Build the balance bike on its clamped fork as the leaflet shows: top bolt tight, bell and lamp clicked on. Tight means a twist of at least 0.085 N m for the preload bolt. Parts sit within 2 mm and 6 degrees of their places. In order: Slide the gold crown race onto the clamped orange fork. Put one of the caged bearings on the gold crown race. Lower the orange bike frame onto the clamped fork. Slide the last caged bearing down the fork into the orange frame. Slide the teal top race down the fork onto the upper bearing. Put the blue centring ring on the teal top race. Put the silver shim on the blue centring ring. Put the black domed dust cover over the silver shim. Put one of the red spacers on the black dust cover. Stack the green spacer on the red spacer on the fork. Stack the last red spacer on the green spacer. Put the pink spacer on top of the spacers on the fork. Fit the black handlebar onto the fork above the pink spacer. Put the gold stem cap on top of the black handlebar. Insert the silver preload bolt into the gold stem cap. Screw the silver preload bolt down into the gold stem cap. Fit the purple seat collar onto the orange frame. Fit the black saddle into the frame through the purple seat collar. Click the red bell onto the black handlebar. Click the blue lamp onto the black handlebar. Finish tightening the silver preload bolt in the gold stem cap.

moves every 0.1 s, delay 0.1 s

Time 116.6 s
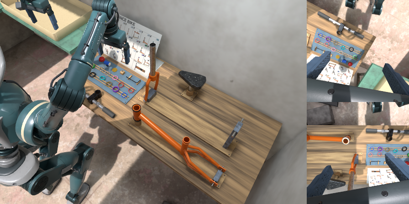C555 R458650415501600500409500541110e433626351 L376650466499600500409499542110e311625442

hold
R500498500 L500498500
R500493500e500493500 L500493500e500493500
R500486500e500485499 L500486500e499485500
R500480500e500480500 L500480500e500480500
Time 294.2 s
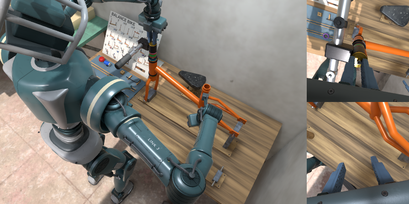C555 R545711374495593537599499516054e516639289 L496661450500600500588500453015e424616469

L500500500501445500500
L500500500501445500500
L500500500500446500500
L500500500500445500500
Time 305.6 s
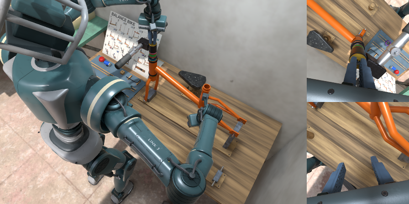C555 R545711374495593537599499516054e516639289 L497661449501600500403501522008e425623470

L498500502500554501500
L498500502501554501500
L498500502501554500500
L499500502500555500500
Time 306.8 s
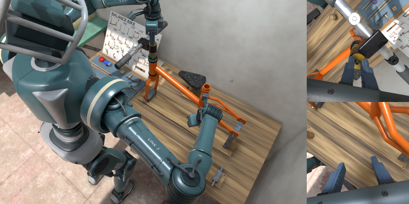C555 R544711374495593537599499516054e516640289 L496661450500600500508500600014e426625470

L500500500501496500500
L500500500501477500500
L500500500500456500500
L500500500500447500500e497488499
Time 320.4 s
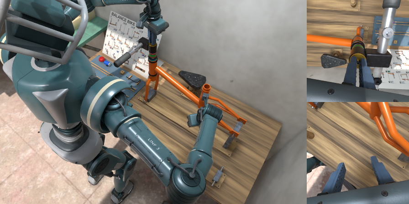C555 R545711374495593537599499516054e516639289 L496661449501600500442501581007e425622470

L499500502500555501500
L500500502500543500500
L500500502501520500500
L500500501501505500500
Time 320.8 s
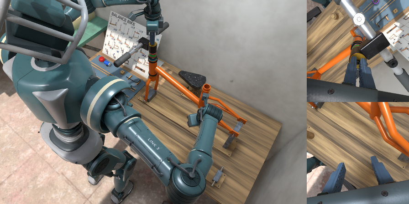C555 R545711374495593537599499516054e516639289 L496661450500600500506500600008e425623470

hold
hold
L500500501500501500510
L500500501500500500507
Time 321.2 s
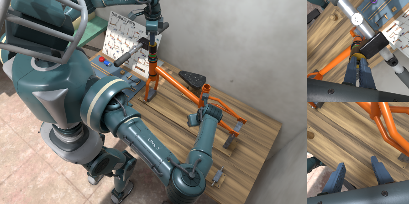C555 R545711374495593537599499516054e516639289 L496661450500600500508500600008e425623470

hold
hold
L500500500500489500500
L500500500500469500500
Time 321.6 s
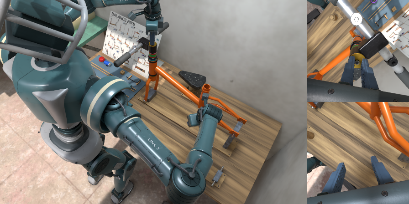C555 R545711374495593537599499516054e516639289 L496661450500600500505500600015e425623470

L500500500500455500500
L500500500501451500500
L500500500501450500500
L500500500500450499500
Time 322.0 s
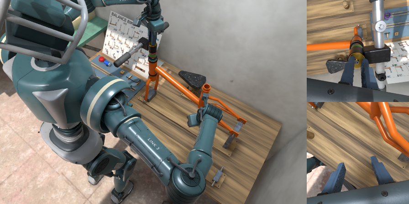C555 R545711374495593537599499516054e516639289 L496661450500600501443499582015e425622470

L500501500500450499500e499494500
L500500500500450500500
L500499499500450500500
L500500500500450500500
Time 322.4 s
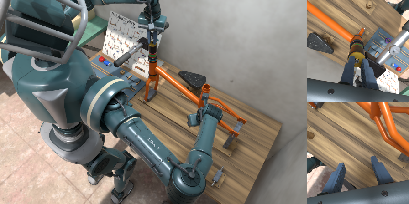C555 R545711374495593537599499516054e516639289 L496661450500600500402500520015e424620470

L500501500500450500500
L500500500500450500500
L500500500500450500500
L500500500500450500500
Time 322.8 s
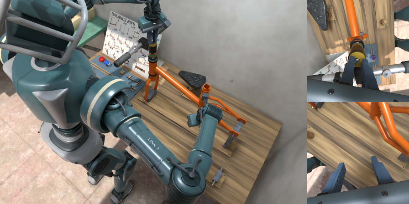C555 R545711374495593537599499516054e516639289 L496661450500600500415500447015e424619469

L500500500500450500500
L500500500501450500500
L500500500501450500500
L500500500500450500500e498491498
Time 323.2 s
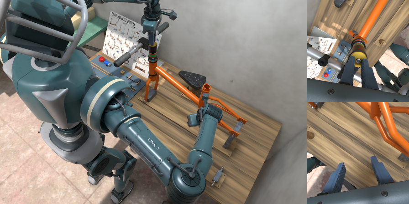C555 R545711374495593537599499516054e516639289 L496662450500600500476500403015e424617469

L500500500500450500500
L500500500500449500500
L500500499500450499500
L500500500501450500500
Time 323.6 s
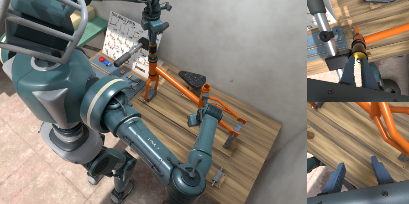C555 R545711374495593537599499516054e516639289 L496662450500600500549500413015e423613468

L500500500500461500500
L500500500500482500500
L500500501
hold
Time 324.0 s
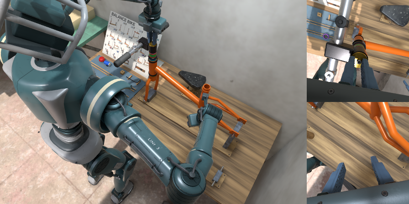C555 R545711374495593537599499516054e516639289 L496662450500600500583500444015e423611467

L500500500500500500485
hold
L500500500
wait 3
L498500501
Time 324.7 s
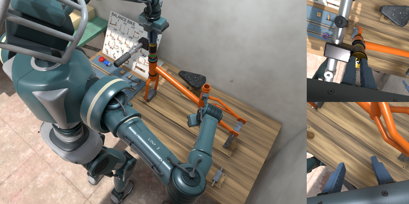C555 R545711374495593537599499516054e516639289 L497662450501600500582500443008e423611467

hold
L498500501500513500500
L498500501500534500500
L498500501500548501500
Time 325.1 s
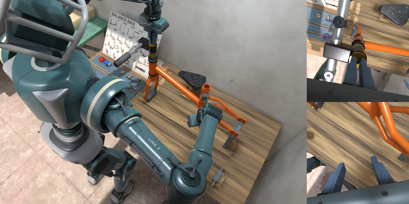C555 R545711374495593537599499516054e516639289 L497662450501600500578499438008e423612467

L498500501500553501500
L498500501500554500500
L499500501500554500500
L499500502500553500500
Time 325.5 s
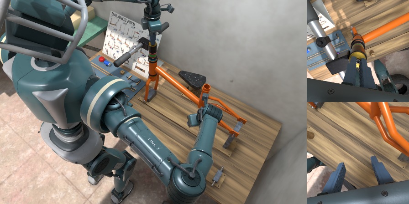C555 R545711374495593537599499516054e516639289 L496662450500600500515500401009e423615468

L500500501500553500500
L500500501500552500500
L500500500500552500500
L500500500500554500500
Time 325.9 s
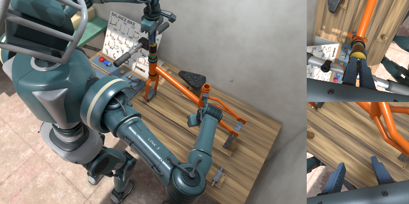C555 R545711374495593537599499516054e516639289 L496661450500600500448500415008e424617469

L500500499500554500500
L499500498500553500500
L499500498500553501500
L498501498500553501500
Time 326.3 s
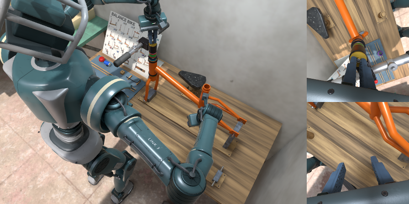C555 R545711374495593537599499516054e516639289 L497661450501600501401501488008e424619470

L498501498499553501500
L497501499499542501500
L497501500500521501500
hold
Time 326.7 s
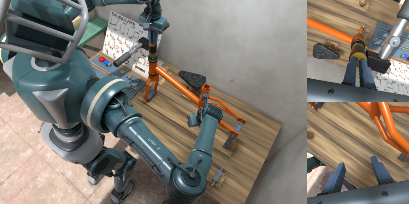C555 R545711374495593537599500516054e516639289 L497661450501600500418501557008e425621470

hold
L497501501500517501500
L497501501500532501500
L497501501500523501500
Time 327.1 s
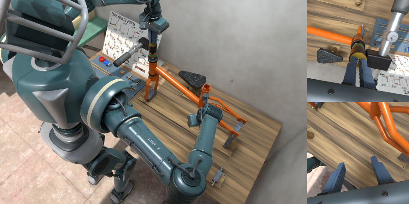C555 R545711374495593537599499516054e516639289 L497661450501600500428501569008e425622470

L498501501500508501500
hold
hold
L498501502500516501500
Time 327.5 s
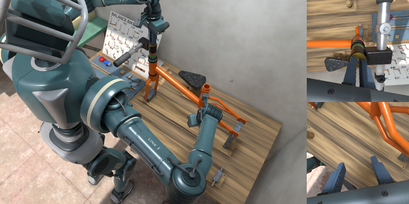C555 R545711374495593537599499516054e516639289 L497661450501600500444500583008e425622470

L498501502500531500500
L498501502500523500500
hold
L499501502501502501500
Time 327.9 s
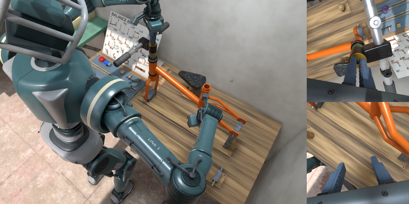C555 R545711374495593537599499516054e516639289 L497661450501600500470501596008e425623470

hold
hold
L499501502500517500500
L499501502500531500500
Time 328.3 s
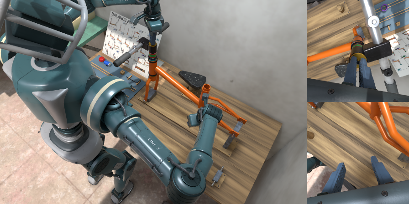C555 R545711374495593537599499516054e516639289 L497661450500600500472500596008e425623470

L499501502501523500500
L499501501501509500500
hold
L499501501500500501500
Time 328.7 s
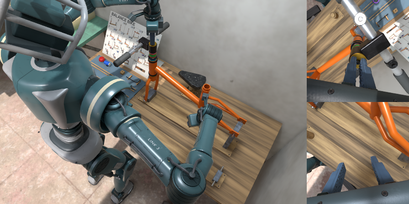C555 R545711374495593537599499516054e516639289 L496661450501600500503500600008e425623470

hold
hold
L499501501500500500512
hold
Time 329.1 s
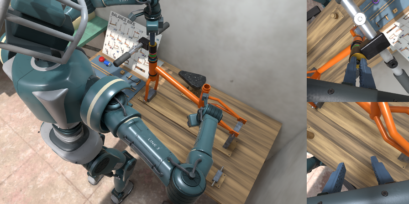C555 R545711374495593537599499516054e516639289 L496661450500600500503500600008e425623470

hold
hold
hold
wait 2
R488506509500499500500 L500488500
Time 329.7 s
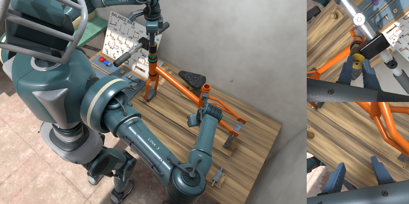C555 R545711374495593537599499516054e516639289 L496662450500600500503500600020e425623470

R474512519501498500500e510502508 L502478499
R465516526501497500500e515503514 L511479492
R463518528501497500500e518503520 L520485485
R461519529501497501500e522504526 L521492484
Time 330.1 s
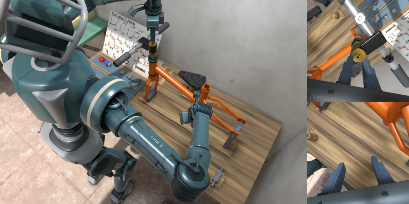C555 R535715381494593537598499518054e520640293 L498655449500600500503500600020e427620467

R461519529502497501500 L517498487500496500500
R460518529502497500500 L509500494500478500500
R459518530501497501500 L503500499500460500500
R461518530501497501500 L500500500500452500500
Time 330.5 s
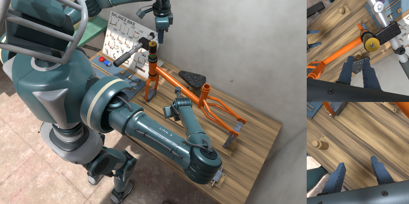C555 R521723393492592539597499523054e530642306 L505653443500600500496500600020e434618458

R461518529502497500500e520513550 L500500500501449500500
R460517528503497501500e514518550 L500500500501449500500
R460517530503497501500e510523550 L500500500500449500500
R459517530504497502500e504527549 L500500501500449499500
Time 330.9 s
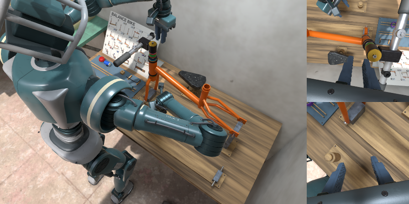C555 R501732408489591541596499528054e539649327 L505653443500600501424499565020e434617457

R460515529505497502500e499528543 L500500501500449499500
R459515529506498502500e494531541 L500500500500449500500
R458515529507498503500 L500500499500450500500
R459514530507497503500 L500500499500450500500
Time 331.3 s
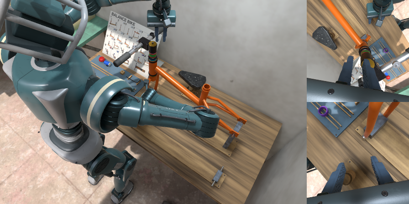C555 R485738420485588545595500532054e539662347 L505653443500600500400500502020e433616458

R459513531506497502500 L499500500500449500500
R461511533505498502500e480527538 L500500500500449500500
R463509535504498501500e478522540 L500500500500449500500
R465508538e475518541 L500500500500449500500e498493498
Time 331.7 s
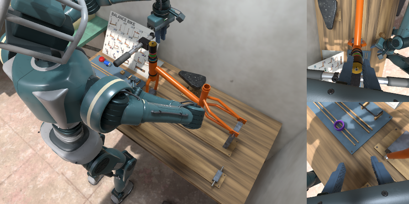C555 R465745436480582553593500536054e532676363 L505653443500600500433500426020e433615457

R467506539e473514541 L500500500500449500500
R469505541e471510540 L500499500501449500500
R471506540e470508537 L500500500501450500500
R473513538e468509532 L500500500500450500500
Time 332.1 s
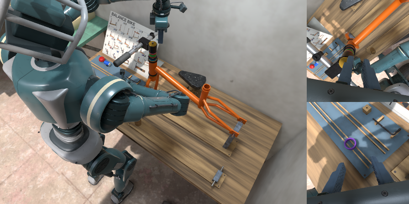C555 R451749454479581554593499537054e520683382 L505653443500600500505500400020e432612456

R476522533e467511525 L500500500500449500500
R483526522e473512514 L500499500500449500500
R491524512e481511506 L500500500500453500500
R497514505e491506501 L500500500500471500500
